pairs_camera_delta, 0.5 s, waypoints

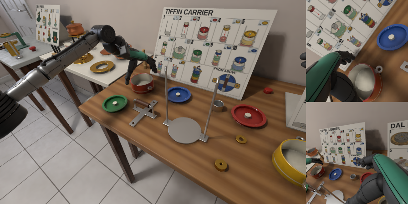R 258 -47 230, -63 24 74, 51 -59 63, 96, tips 15 -12 123, 21 106 124, 4 106 125, -13 107 122, -28 104 102. L -47 -106 610, 6 71 71, -82 43 -37, 96, tips 15 20 119, 21 -114 120, 4 -114 121, -13 -115 117, -28 -112 97. Base. Head 20 28. Camera 381, -8 -75 -66

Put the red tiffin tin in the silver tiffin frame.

R: position x=+0 y=+0 z=-1 rotation rx=+0.0 ry=+0.0 rz=+0.0 | L: position x=+4 y=+19 z=+18 rotation rx=-0.5 ry=-0.5 rz=+0.7 thumb thumb_x=+0 thumb_y=+0 thumb_z=+0 index index_x=+0 index_y=+0 index_z=+0 middle middle_x=+0 middle_y=+0 middle_z=+0 ring ring_x=+0 ring_y=+0 ring_z=+0 little little_x=+0 little_y=+0 little_z=+0 | base forward=+0 left=+0 turn_left=+0.0
